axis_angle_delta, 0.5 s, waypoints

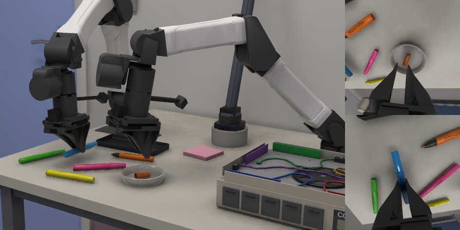R 333 -260 32, 2 7 -100, -1 100 7, 14. L 363 -50 64, 6 -16 -99, 47 88 -11, 22. Camera 1412 605 452, -85 -47 -24, -49 87 1

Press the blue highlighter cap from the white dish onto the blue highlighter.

right position: -0.6 -1.1 -2.0; rotation: -0.77 0.29 0.57 5.2; gripper: 0.4
left position: 0.4 1.0 -2.0; rotation: 0.87 -0.28 -0.41 6.1
